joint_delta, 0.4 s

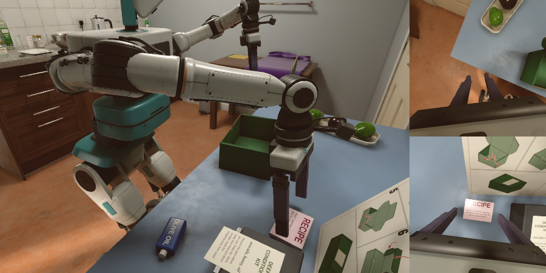R joints 104 26 -115 60 -76 73 -138, 642 -246 50, 17 -3 -99, -21 -98 0, 123. L joints 124 71 -98 114 -79 104 -113, 402 361 188, 15 8 -99, 41 -91 -1, 40. Torso joints 258. Base. Camera 611 -674 438, -34 81 -48, 92 39 1

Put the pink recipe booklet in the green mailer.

R467498494496482465505500 B500500500
